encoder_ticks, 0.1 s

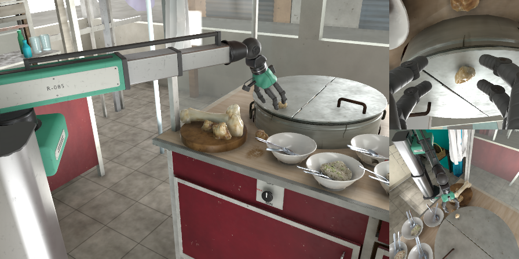R joints 73 155 159 0 -63 -90, 315 -865 171, 14 -43 -89, 96 29 0, 62, tips 18 -39 147, 18 39 147, -18 39 147, -18 -39 146. Torso joints 961. Camera -937 -371 707, 89 -13 -44, -16 -99 -4
2879,155,159,2051,1329,1023,62,18,-39,147,18,39,147,-18,39,147,-18,-39,146,961

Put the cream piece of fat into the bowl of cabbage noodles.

2870,163,167,2052,1328,1020,62,18,-39,147,18,39,146,-18,39,146,-18,-39,146,962
